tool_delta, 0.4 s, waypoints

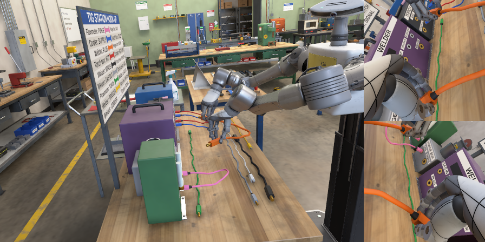R 98 487 1286, -19 97 14, -59 0 -81, 20, tips 16 32 134, 26 67 135, 7 69 135, -11 47 60. L 111 486 1013, -21 97 -15, 60 1 -80, 19, tips 15 -32 134, 25 -66 135, 7 -67 134, -11 -47 60. Base. Camera 650, -3 36 93, 100 9 0

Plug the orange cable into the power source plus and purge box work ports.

R542612456486499445485t498526490i498488496m499489496r500500500 L456494477513497548485t500473490i498513495m499511496r500501500 B500500500
